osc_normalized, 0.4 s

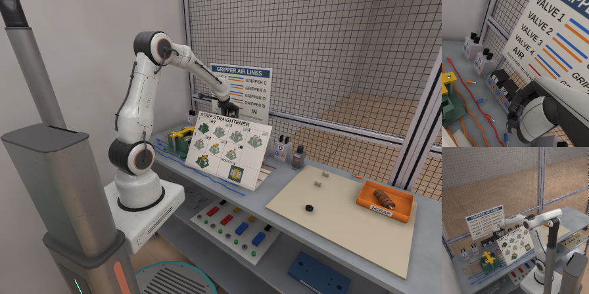R 704 -52 152, -1 0 -100, 99 11 -1, 16, tips 21 45 176, 34 84 178, 9 82 177, -15 61 80, -31 59 73. Base. Camera -408 -561 640, 80 39 -45, 43 -90 -2

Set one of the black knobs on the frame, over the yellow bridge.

[0.008, 0.609, 0.022, -0.004, 0.001, -0.065, 0.98, 0.000, 0.000, 0.000, 0.000, 0.000, 0.000, 0.000, 0.000, 0.000, 0.000, 0.000, 0.000, 0.000, 0.000, 0.000, 0.000, 0.000, 0.000]
